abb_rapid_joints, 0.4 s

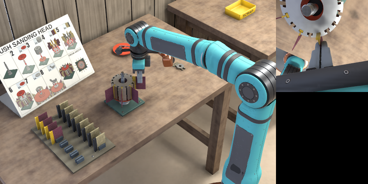R joints -6 -6 109 0 78 136, 583 55 934, -1 0 -100, 77 -64 0, 1. Camera -521 830 2025, 62 -43 -65, -59 -81 -3
MoveAbsJ [-6.1,-6.3,109.0,-0.2,77.5,135.6], vmax, fine, tool0;
g_MoveTo 1.1;

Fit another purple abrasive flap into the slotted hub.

MoveAbsJ [-6.1,-6.0,111.1,-0.2,75.1,135.6], vmax, fine, tool0;
g_MoveTo 14.1;
